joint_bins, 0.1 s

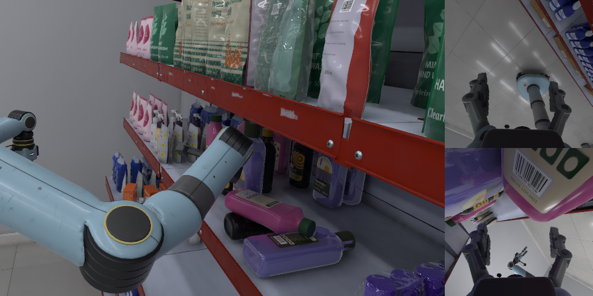R joints 15 65 90 96 -64 74, 540 -477 1212, 62 46 -63, -71 -1 -71, 104. L joints 49 0 55 0 -104 0, 614 241 1033, 0 0 -100, 0 -100 0, 104. Torso joints 617. Camera -275 -827 1546, 90 36 -26, 38 -92 7

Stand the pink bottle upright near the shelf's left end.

137 127 108 137 107 130 255 128 128 128 128 128 128 255 128
